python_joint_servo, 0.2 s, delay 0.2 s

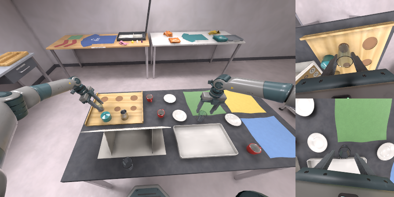R joints 83 60 -102 97 -97 72 -132, 599 -439 107, 0 0 -100, -17 -99 0, 82. L joints 77 41 -102 55 -62 63 -86, 733 338 61, 0 -38 -93, 100 0 0, 55. Torso joints 852. Base. Camera 154 -20 729, 69 -3 -72, -5 -100 -1
right.servo_j([1.452, 1.053, -1.785, 1.690, -1.694, 1.257, -2.306])
right.gripper.move(0.082)
left.servo_j([1.339, 0.708, -1.774, 0.957, -1.084, 1.098, -1.500])
left.gripper.move(0.055)
torso.move(0.852)
base.move(0.000, 0.000, 0.000)

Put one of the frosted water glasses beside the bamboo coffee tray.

left.servo_j([1.326, 0.702, -1.771, 0.945, -1.084, 1.090, -1.510])
left.gripper.move(0.051)
